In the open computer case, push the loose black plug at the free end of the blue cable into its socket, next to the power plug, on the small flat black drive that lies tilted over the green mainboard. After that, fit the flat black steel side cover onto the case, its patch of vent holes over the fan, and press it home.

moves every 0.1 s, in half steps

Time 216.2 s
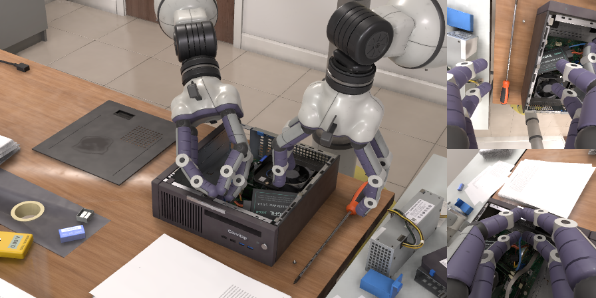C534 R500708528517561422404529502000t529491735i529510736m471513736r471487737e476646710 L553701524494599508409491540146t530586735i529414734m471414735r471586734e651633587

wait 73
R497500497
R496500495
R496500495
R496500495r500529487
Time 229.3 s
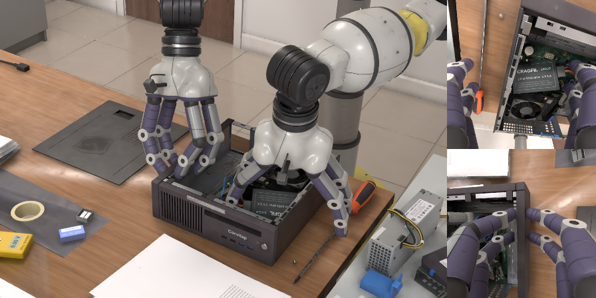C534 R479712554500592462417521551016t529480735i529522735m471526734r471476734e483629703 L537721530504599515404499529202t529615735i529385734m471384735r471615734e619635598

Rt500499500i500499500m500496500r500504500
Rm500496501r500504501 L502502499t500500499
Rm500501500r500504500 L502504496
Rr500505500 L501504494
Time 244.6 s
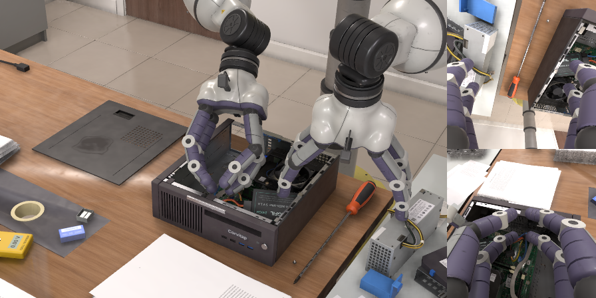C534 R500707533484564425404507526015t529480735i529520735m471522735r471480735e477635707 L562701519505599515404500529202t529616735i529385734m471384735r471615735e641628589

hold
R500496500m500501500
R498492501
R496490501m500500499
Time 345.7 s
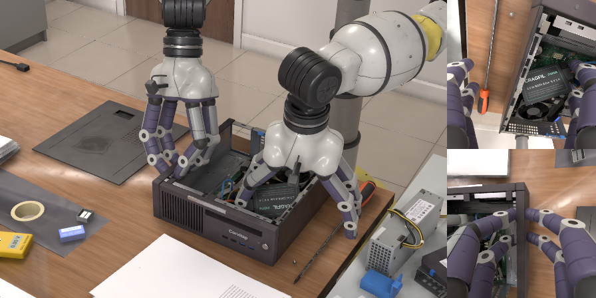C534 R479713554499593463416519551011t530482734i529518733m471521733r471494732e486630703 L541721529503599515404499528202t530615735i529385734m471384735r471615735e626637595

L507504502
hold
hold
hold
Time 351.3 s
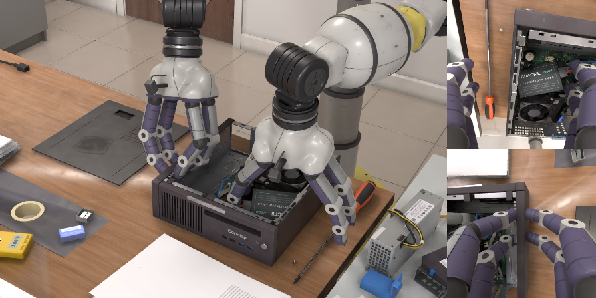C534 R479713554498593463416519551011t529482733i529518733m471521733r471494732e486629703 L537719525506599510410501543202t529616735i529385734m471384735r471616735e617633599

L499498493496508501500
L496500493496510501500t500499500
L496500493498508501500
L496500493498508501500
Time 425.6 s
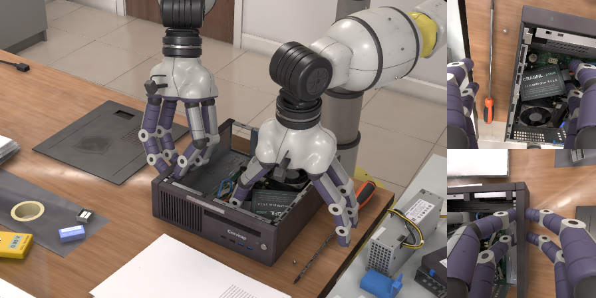C534 R479713554499593463416519551010t529482734i529518733m471521733r471494732e489639703 L538721524504600506408502540202t529615735i529385734m471384735r471615735e625636595

Lt500499500
hold
hold
hold
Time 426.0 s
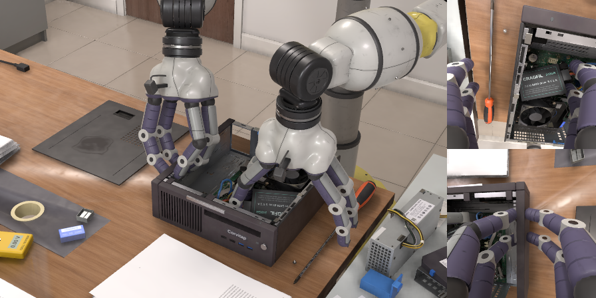C534 R479713554499593463416519551010t529482734i529518733m471521733r471494732e489639703 L538721524504600506408502540202t529615735i529385734m471384735r471615735e625636595

L501500502
L503500503500498500500
L501500504
L501500504500496500500
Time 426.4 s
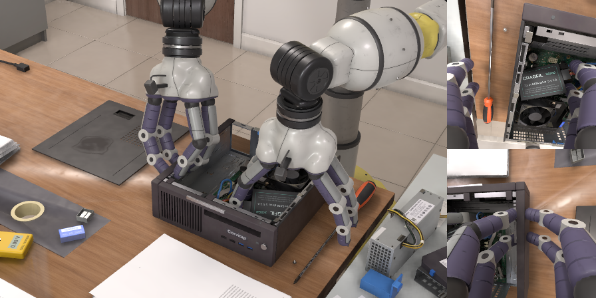C534 R479713554499593463416519551010t529482734i529518733m471521733r471494732e489639703 L538721525504600506408501539202t529615735i529385734m471384735r471615735e626636595

hold
L503500503500498500500
L501502504502498499500
Rt500532483m500462481r500525488 L501502504502498499500
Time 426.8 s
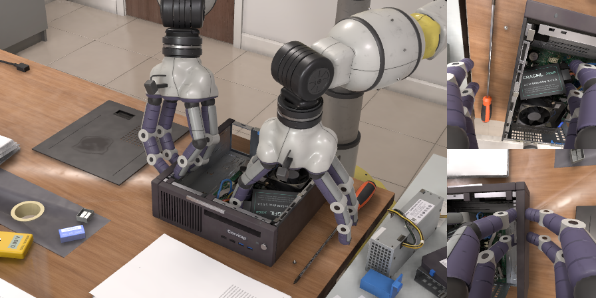C534 R479713554499593463416519551010t529482734i529518733m471521733r471494732e489639703 L539721526504600506407501536202t529615735i529385734m471384735r471615735e627637595

L501500504499498498500
L503500503499498498500
L503500500
L503502500
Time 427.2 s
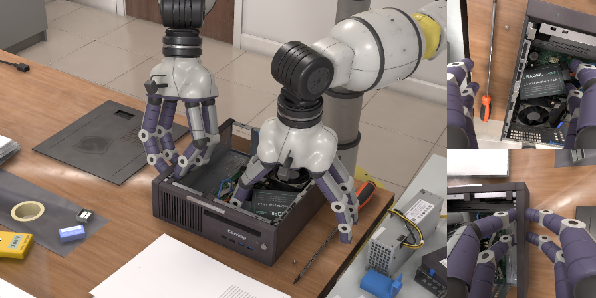C534 R479713554499593463416519551010t529482734i529518733m471521733r471494732e489639703 L539721526504600506406502535202t529615735i529385734m471384735r471615735e628637594

hold
hold
hold
hold
L498500501
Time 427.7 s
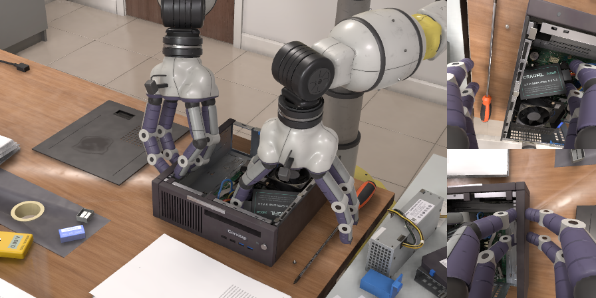C534 R479713554499593463416519551010t529482734i529518733m471521733r471494732e489639703 L539721526504600506406502535202t529616734i529385734m471384735r471615735e628637594

hold
L497498503
hold
L500500503
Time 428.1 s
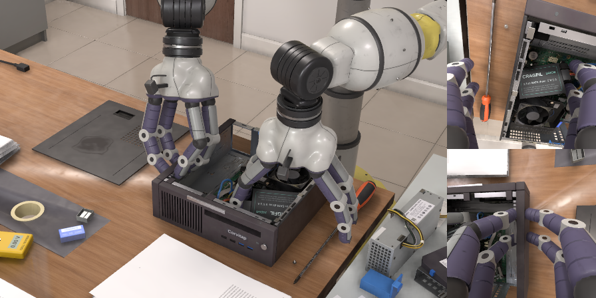C534 R479713554499593463416519551010t529482734i529518733m471521733r471494732e489639703 L539721526504600506406502535202t529615735i529385734m471384735r471615735e628637595

hold
hold
L503502500
hold
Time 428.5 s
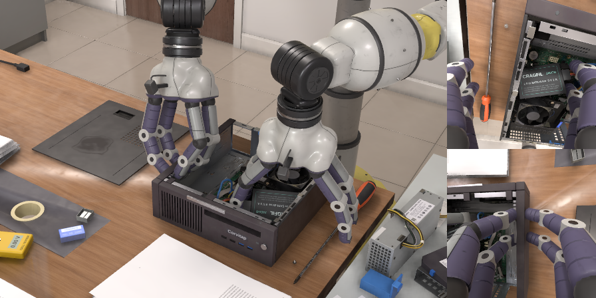C534 R479713554499593463416519551010t529482734i529518733m471521733r471494732e489639703 L539721526504600506406502535202t529615735i529385734m471384735r471615735e628637594

L504502499t501500500
hold
hold
L500500500
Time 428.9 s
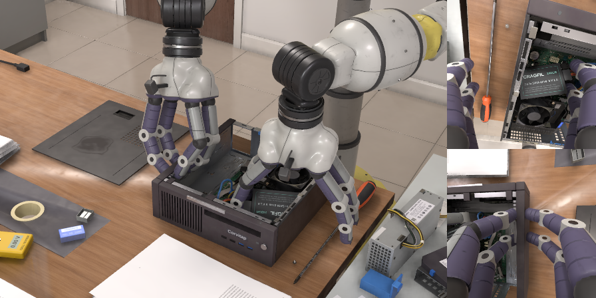C534 R479713554499593463416519551010t529482734i529518733m471521733r471494732e489639703 L539721526504600506406501535202t530616734i529385734m471384735r471615735e629637594

Lt499499501
hold
hold
L498498501
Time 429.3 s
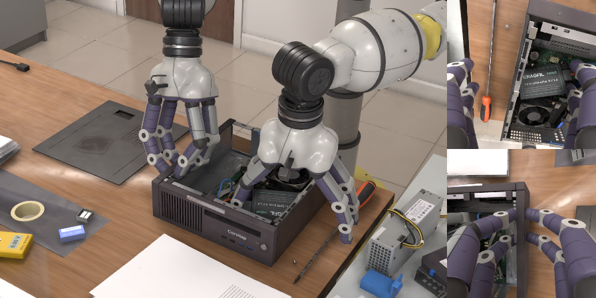C534 R479713554499593463416519551010t529482734i529518733m471521733r471494732e489639703 L539721526504600506406501535202t530616735i529385734m471384735r471615735e628637594

Rr500524488 L498496501
L497496503t499499500
L497496503
L500496503
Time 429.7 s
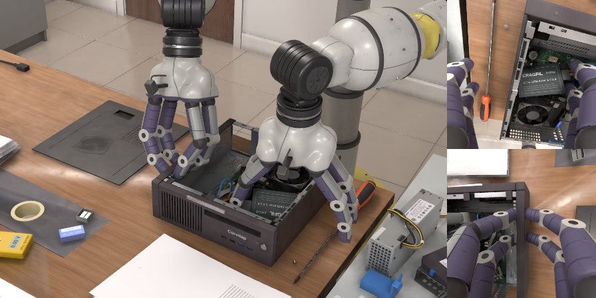C534 R479713554499593463416519551010t529482734i529518733m471521733r471494732e489639703 L539721526504600506406502535202t529615735i529385734m471384735r471615735e628637595

L500494503
L500494503t500500499
L498496504
hold
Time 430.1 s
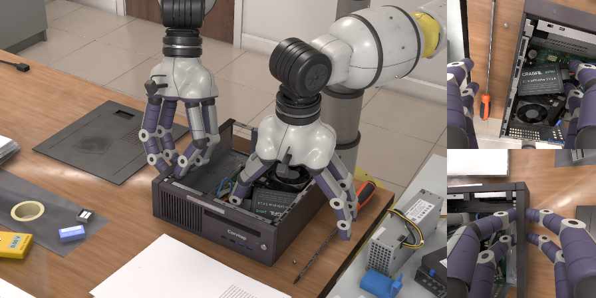C534 R479713554499593463416519551010t529482734i529518733m471521733r471494732e489639703 L538720527504600506406502535202t529614734i529385734m471384735r471615735e628637594

hold
Rt501533482r499524489 Lt500501500
hold
Lt500501500
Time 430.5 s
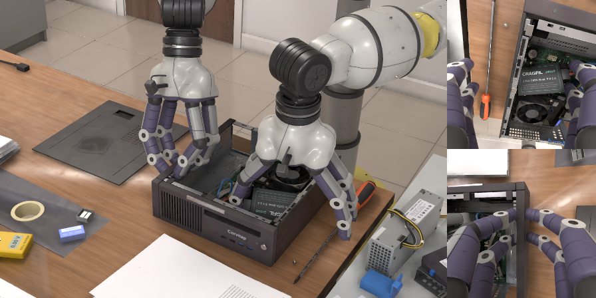C534 R479713554499593463416519551010t529482734i529518733m471521733r471494732e489639703 L538720527505600506406502535202t529615734i529385734m471384735r471615735e628637594

hold
L500498503t500501500
hold
L498498501
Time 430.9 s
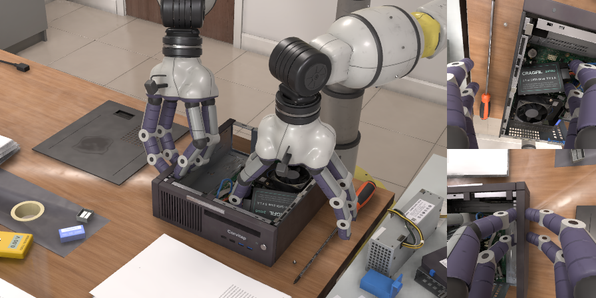C534 R479713554499593463416519551010t529482734i529518733m471521733r471494732e489639703 L538720527504600506406502535202t530615735i529385734m471384735r471615735e628637594

hold
hold
hold
L502500499
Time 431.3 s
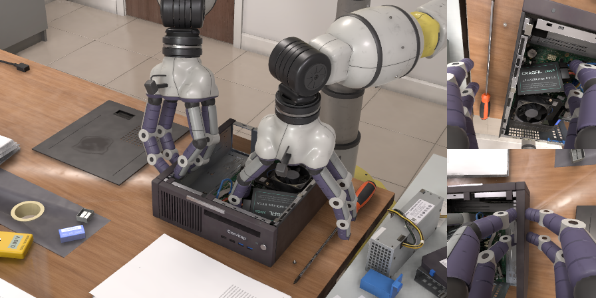C534 R479713554499593463416519551010t529482734i529518733m471521733r471494732e489639703 L538720527504600506406502535202t530615734i529385734m471384735r471615735e628637594

L502500499500502500500
L502500499
L502500499500502500500
L504502499
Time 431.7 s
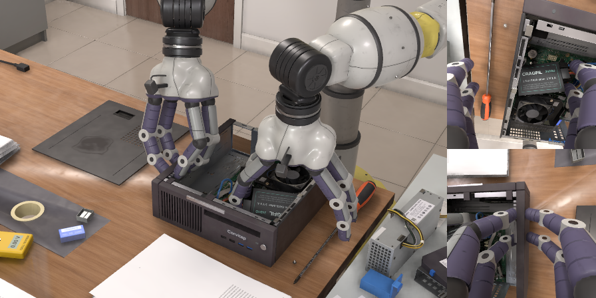C534 R479713554499593463416519551010t530482734i529518733m471521733r471494732e489639703 L538720527504600506407502536202t530616734i529385734m471384735r471615735e627636595

hold
hold
L503500500t500499501
L504502499500502500500
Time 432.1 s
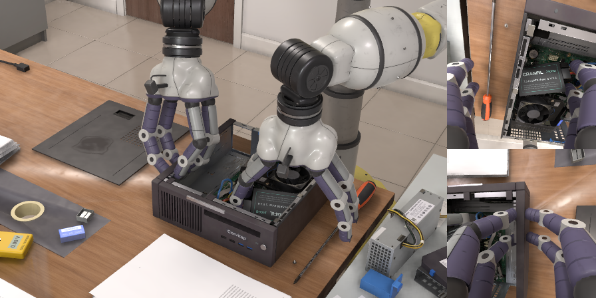C534 R479713554499593463416519551010t530482734i529518733m471521733r471494732e489639703 L539720526504600506407502536202t530617734i529385734m471384735r471615735e628637594

hold
Lt500498501
L501500502t500497501
hold
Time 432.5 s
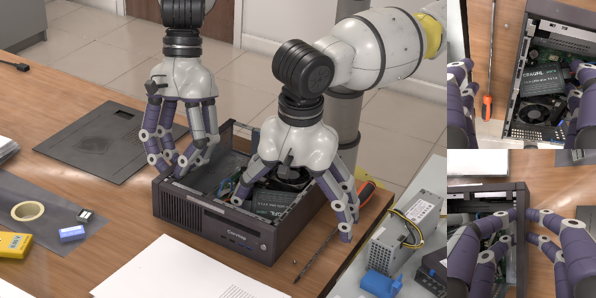C534 R479713554499593463416519551010t530482734i529518733m471521733r471494732e489639703 L539720526504600506407502537202t530617735i529385734m471384735r471615735e629637594

hold
Lt499497500
hold
hold
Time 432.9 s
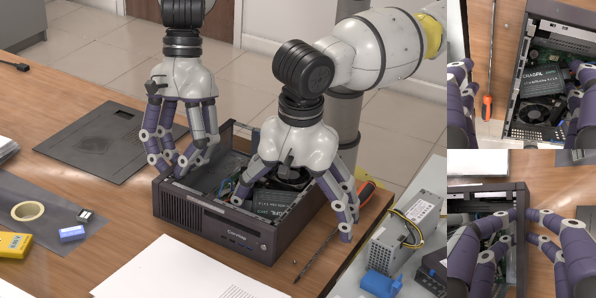C534 R479713554499593463416519551010t530482734i529518733m471521733r471494732e489639703 L539720526504600506407502537202t530616734i529385734m471384735r471615735e629637594

L502500499
hold
L502500499500502500500
L500500497t500497501
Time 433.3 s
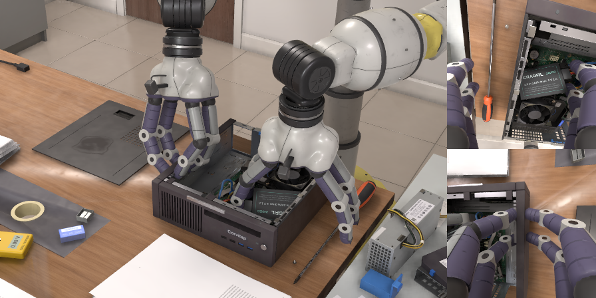C534 R479713554499593463416519551010t530482734i529518733m471521733r471494732e489639703 L539721526504600506407501537202t529616734i529385734m471384735r471615735e629637594

hold
Lt500497502
L500500500499502498500
L500500497
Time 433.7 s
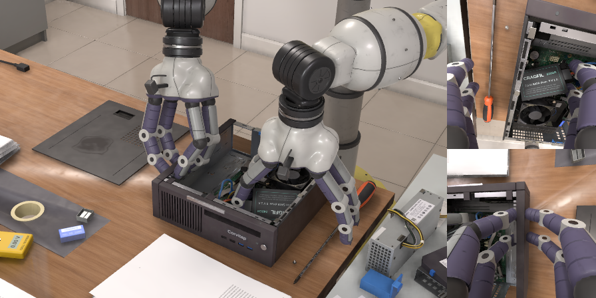C534 R479713554499593463416519551010t530482734i529518733m471521733r471494732e489639703 L539721525504600506407502538202t530615735i529385734m471384735r471615735e628637594

L500500497500502500500
hold
Lt500499500
hold
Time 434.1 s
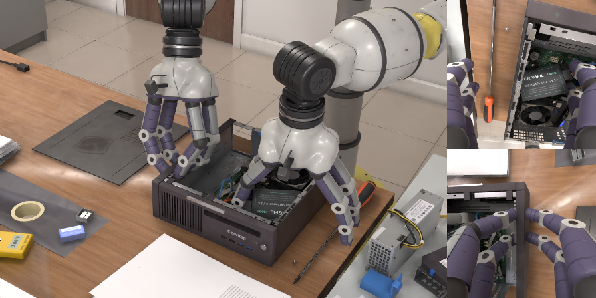C534 R479713554499593463416519551010t530482734i529518733m471521733r471494732e489639703 L539721525504600506408501538202t530614735i529385734m471384735r471615735e628637594

hold
hold
L498498501t499500500
L498496504500498500500
L498494504t499500499
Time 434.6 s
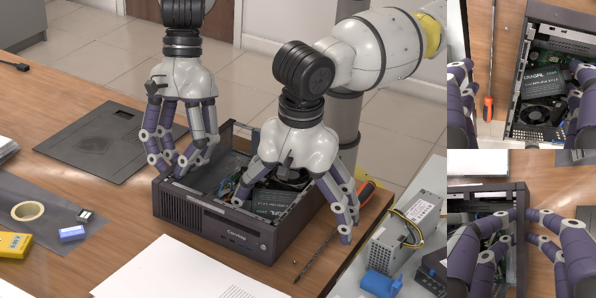C534 R479713554499593463416519551010t530482734i529518733m471521733r471494732e489639703 L539720525504600506407501538202t529614735i529385734m471384735r471615735e628637594

L498496504t500500499
L497496503
L495496504500498500500
Lt500501500
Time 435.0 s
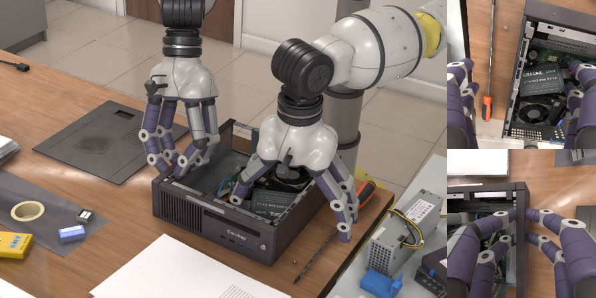C534 R479713554499593463416519551010t530482734i529518733m471521733r471494732e489639703 L538720526504600506407501537202t529614734i529385734m471384735r471615735e628636594

L498498504
L499498506
L499500506
hold
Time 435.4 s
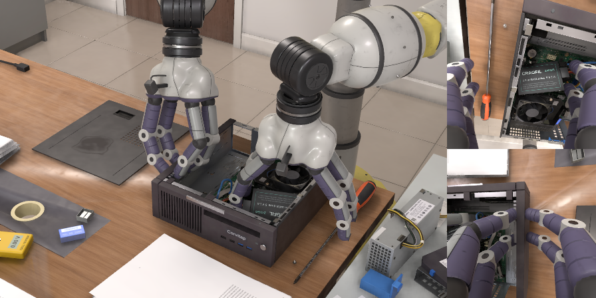C534 R479713554499593463416519551010t530482734i529518733m471521733r471494732e489639703 L538719527504600506407501536202t529615734i529385734m471384735r471615735e629636594

Rt500534481 Lt501501500
hold
hold
L500500503t500501500
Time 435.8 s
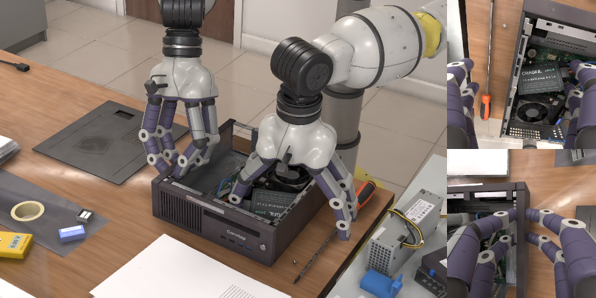C534 R479713554499593463416519551010t529482733i529518733m471521733r471494732e489639703 L538719527504600506407501536202t530615735i529385734m471384735r471615735e629637594

L501502504
hold
L501502502
L504502502t499501500
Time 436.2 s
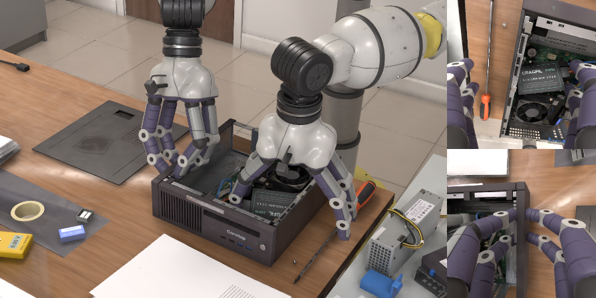C534 R479713554499593463416519551010t529482733i529518733m471521733r471494732e489639703 L538720527503600506407501536202t530615735i529385734m471384735r471615735e629637594

L506502501
hold
L504500499500502497500
Lt500499500
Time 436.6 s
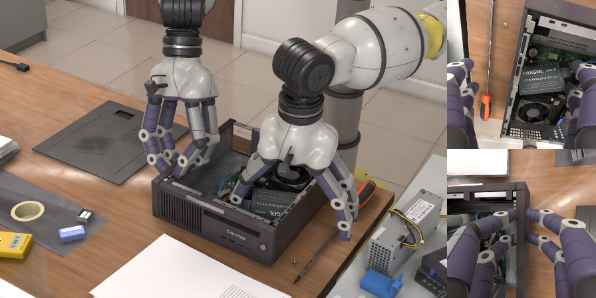C534 R479713554499593463416519551010t529482733i529518733m471521733r471494732e489639703 L539720527504600506407501536202t529617734i529385734m471384735r471616735e630637594

Lt500498501
hold
L501500502t499497501r500499500
hold
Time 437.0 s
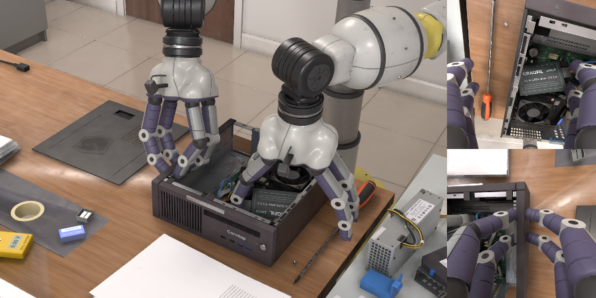C534 R479713554499593463416519551010t529482733i529518733m471521733r471494732e489639702 L539720527504600506407502536202t530617735i529385734m471384735r471616735e630637594

L503502500t499497500
hold
L504502502
L504502502t500497501
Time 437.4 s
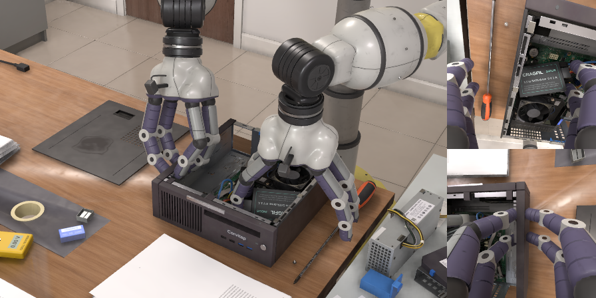C534 R479713554499593463416519551010t529482733i529518733m471521733r471494732e489639702 L539720527504600506407502536202t529616734i529385734m471384735r471615735e630637594

L504502499
L504502499r500499500
L503502500t500496502
hold
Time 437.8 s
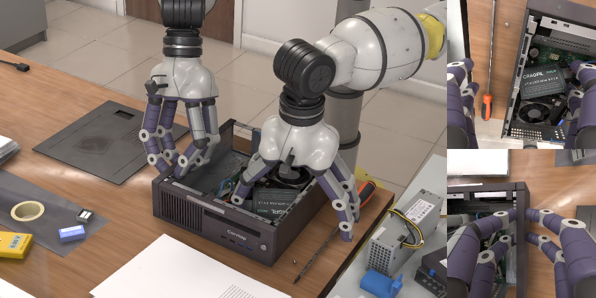C534 R479713554499593463416519551010t529482733i529518733m471521733r471494732e489639702 L540720527504600506407501536202t530616734i529385734m471384735r471615734e630637594

hold
L503502503500500500500
L504504505500498500500
L502504506500496497500
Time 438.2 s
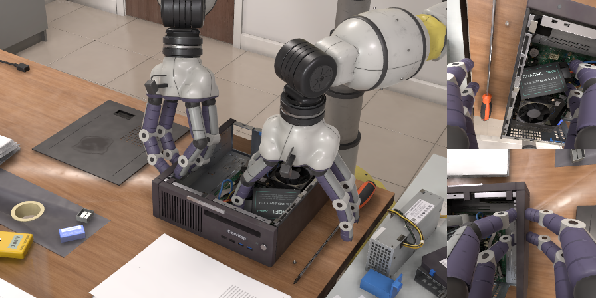C534 R479713554499593463416519551010t529482733i529518733m471521733r471494732e489639702 L540721527503600506406501535202t530616735i529385734m471384735r471615734e632638593

L502504506500496497500
L501504507500496497500t499496501
hold
L501502504500498500500
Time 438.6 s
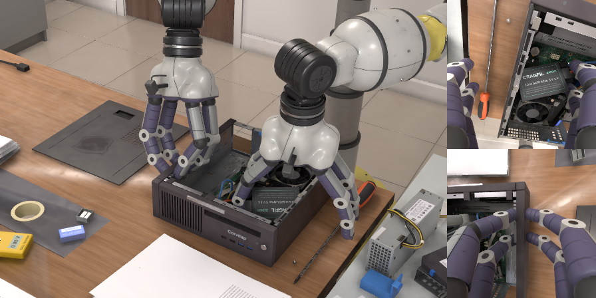C534 R479713554499593463416519551010t529482733i529518733m471521733r471494732e489639702 L540721528503600506405501532202t529615735i529385734m471384735r471615734e632638593

L501502507499496498500
L502504506500496497500t500497501
L501504504502496499500
hold
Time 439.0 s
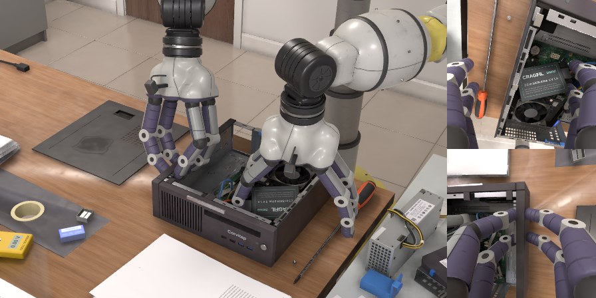C534 R479713554499593463416519551010t529482734i529518733m471521733r471494732e489639702 L540721529503600506404501528202t529614735i529385734m471384735r471615734e634639593

hold
hold
L503502500t500498501
hold
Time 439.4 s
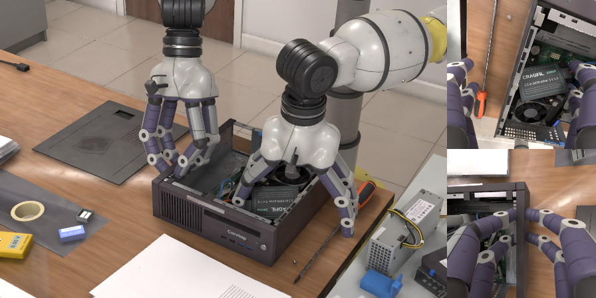C534 R479713554499593463416519551010t529482733i529518733m471521733r471494732e489639702 L540721529502600507404500528202t529615735i529385734m471384735r471615734e634639593

L504502499
hold
L506502501
hold
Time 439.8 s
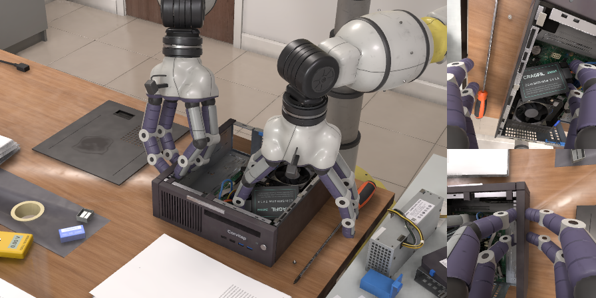C534 R479713554499593463416519551010t529482734i529518733m471521733r471494732e489639702 L540721529502600507404500528202t529616735i529385734m471384735r471615734e635639592

hold
Lt500496501r500501500
hold
hold
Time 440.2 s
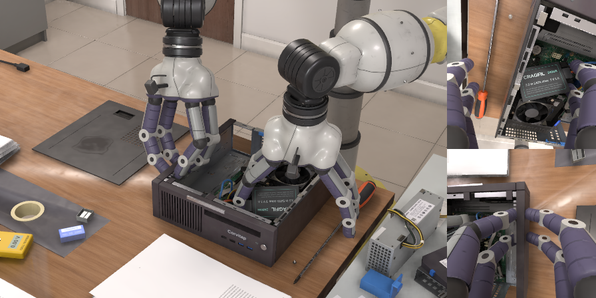C534 R479713554499593463416519551010t529482734i529518733m471521733r471494732e489639702 L540721529502600507404500528202t530616734i529385734m471384735r471616734e635639592

L504504499
Lr500499500
L504504499t500495502
L504504499
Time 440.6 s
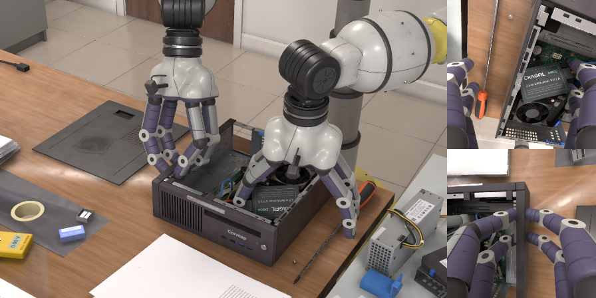C534 R479713554499593463416519551010t529482734i529518733m471521733r471494732e489639702 L541722529502600507404500528202t530617734i529385734m471384735r471615734e635639592

L504504499
L506506498t500494502
hold
hold
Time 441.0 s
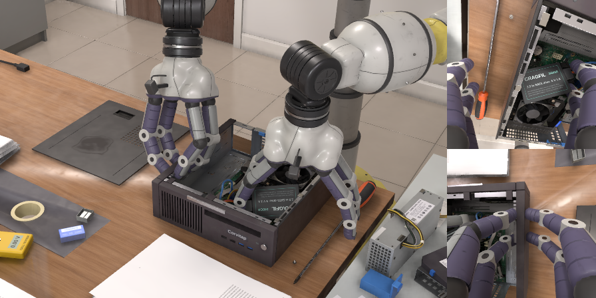C534 R479713554499593463416519551010t529482734i529518733m471521733r471494732e489639702 L541722529501600507404499528202t530617734i529385734m471384735r471615734e636640592

Lt499493502r500500501
hold
L503504500499500493500
L504504502499498493500t500493503r500499500
